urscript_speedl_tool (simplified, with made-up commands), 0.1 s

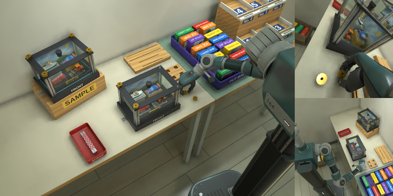R 206 1115 949, -1 100 -1, -98 -1 -19, 17, tips 14 29 123, 23 63 125, 6 60 124, -10 40 61, -21 39 56. Base. Camera 1130, 0 78 63, 100 0 0

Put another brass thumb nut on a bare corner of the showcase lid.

speedl(in_tool([-0.003, 0.002, -0.010, 0.00, 0.00, 0.00]), a=5)
rq_move(248)
set_thumb([0.000, 0.000, 0.000])
set_index([0.000, 0.000, 0.000])
set_middle([0.000, 0.000, 0.000])
set_ring([0.000, 0.000, 0.000])
set_little([-0.008, 0.000, -0.009])
set_base([0.000, 0.000, 0.00])
